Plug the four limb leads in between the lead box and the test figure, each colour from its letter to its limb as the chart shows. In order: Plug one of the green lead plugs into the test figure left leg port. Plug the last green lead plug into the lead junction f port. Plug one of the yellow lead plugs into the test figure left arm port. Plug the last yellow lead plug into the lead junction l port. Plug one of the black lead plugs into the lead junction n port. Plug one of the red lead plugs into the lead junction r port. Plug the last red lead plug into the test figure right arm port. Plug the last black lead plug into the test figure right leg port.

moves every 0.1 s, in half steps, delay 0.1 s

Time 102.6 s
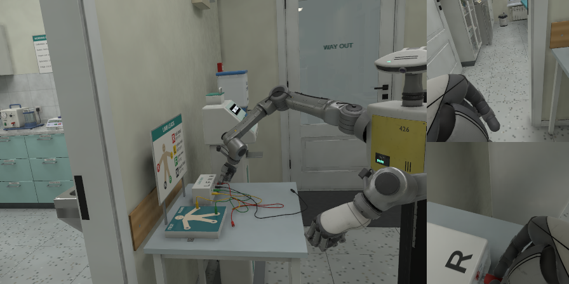C513 R495654658449583479517534592000t518541622i519562623m507548568r489546560e580550662 L559618440493590542599500515010t517468623i518430624m507453580r489457571e666551386

R490496501t503525487
Rt503524487
Rt503524487
Rt503524487
Rt503524487
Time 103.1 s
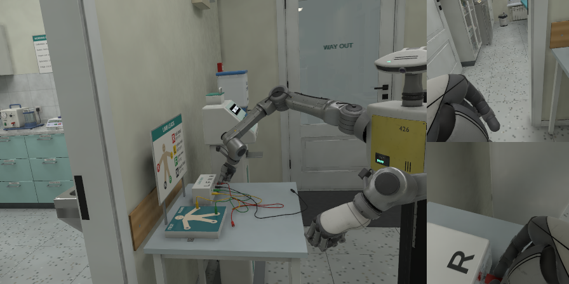C513 R494654658449583479517534592000t518541622i519562623m507548568r489546560e579550662 L558618440494590542599500515010t517468623i518430624m507453580r489457571e666551386

Rt503524487
R494496500t503524487i505478487
R492496501t503524487
R492496501t503524487
R492496501t503524487
Rt503524487
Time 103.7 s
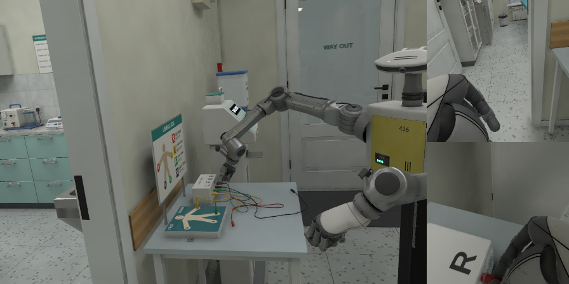C513 R493654658449583479517534592000t518541622i519562623m507548568r489546560e579550662 L558618440493590542599500515010t517468623i518430624m507453580r489457571e666551386

Rt503524487
Rt503524487
Rt503524487
Rt502521489i504481489
R498496500t501509496i502492496
R502498500t500499500i500500501
R504498500i500501500
Rt500499500
R504496500t500499500i500502500
R506494500i500501500
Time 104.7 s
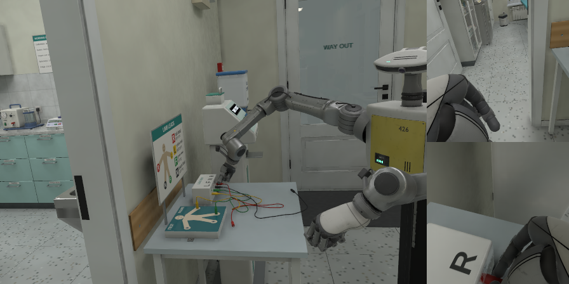C513 R494654658449583479517534592000t518540622i519563624m507548568r489546560e579550662 L558618440494590542599500515010t517468623i518430624m507453580r489457571e666551386

R514480499500496500500t499496500i499504500
R522460498502494502500t499492500i499507500m500499505r500498504
R532448478504486502500t498489500i498510500m500498508r500497507
R536448449508478501500i499507500m500499509r500498508
R534466419512470503500m500500507r500499506
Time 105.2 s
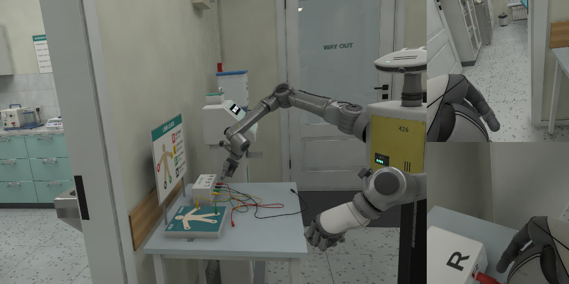C513 R500645653450583476507531595014t516529622i517573624m507547575r489544567e588546667 L558618440494590542599500515010t517468623i518430624m507453580r489457571e666551386

R529484400512466505500m500500505r500500504
R524496388512462505500e474490480
R522502386512462505500r500500502e464494475
R522502388513462507500e460498471
R524506388511460509500
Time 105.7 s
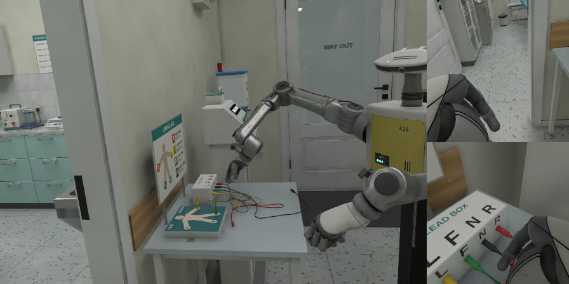C513 R506644625455584471475519595016t516528622i517574624m507547580r489543571e583544663 L558618440494590542599500515010t517468623i518430624m507453580r489457571e666551386

R522504388509460509500
R524504390509462509500
R522504390509464509500
R522504390509466509500e442508446
R520508390507468510500e439510438
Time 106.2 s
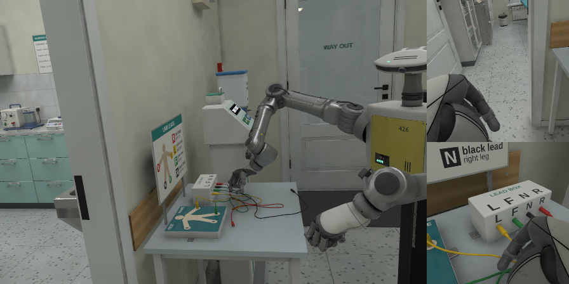C513 R511645596459583463443508582016t516528622i517574624m507547580r489543571e570546653 L558618440494590542599500515010t517468623i518430624m507453580r489457571e666551386

R516512393505470510500e439516434
R511522405503474510500e443526436
R504528419503478508500e449530438
R498534444500486506500e460532449
R493534462500492504500
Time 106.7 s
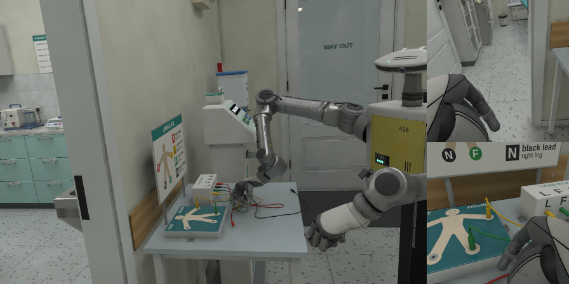C513 R512651573461582458427500568016t516528622i517574624m507547580r489543571e557552637 L558618439494590542599500515010t517468623i518430624m507453580r489457571e666551386

R495524480500496502500
R500510494
hold
hold
hold
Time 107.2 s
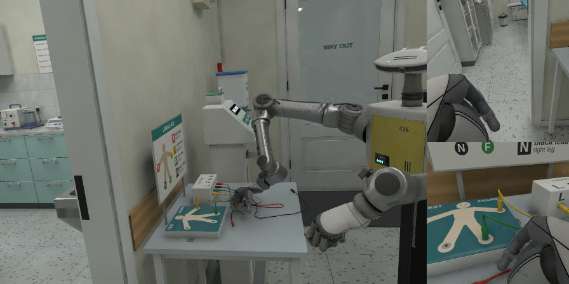C513 R511655570462582457425500567016t516528622i517574624m507547580r489543571e555554635 L558618439493590542599500515010t517468623i518430624m507453580r489457571e666551386

hold
hold
R500500504
hold
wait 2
R493500482500506500500t500497500i500502500
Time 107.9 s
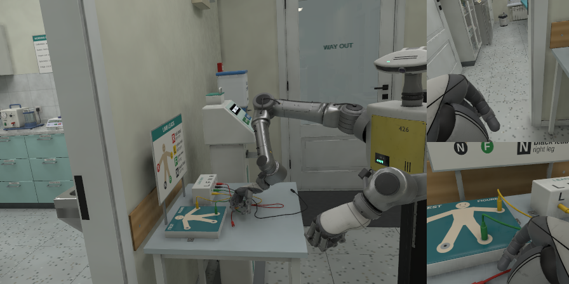C513 R511655570462582457425500567016t516528622i517574624m507547580r489543571e555554635 L558618439493590542599500515010t517468623i518430624m507453580r489457571e666551386

R483502465500514500500i500503500
R477508454500520500500
R477516456500520500500
R483524463500514500500
R490526477500508500500
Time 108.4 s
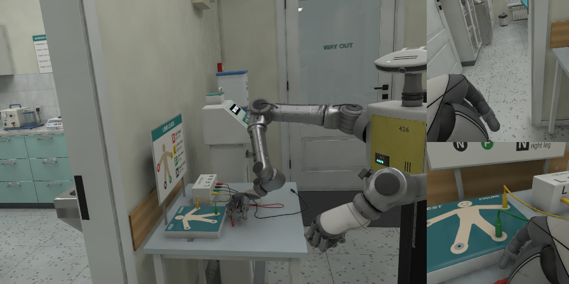C513 R505659561456582463436500576020t515525622i517577624m507547580r489543571e548560622 L558618439494590542599500515010t517468623i518430624m507453580r489457571e666551386

R495526488500504500500
R500522496i500499500
R506512500500494500500
R510504503500488500500t500502500i500498500
R513500507500476500500i500498499
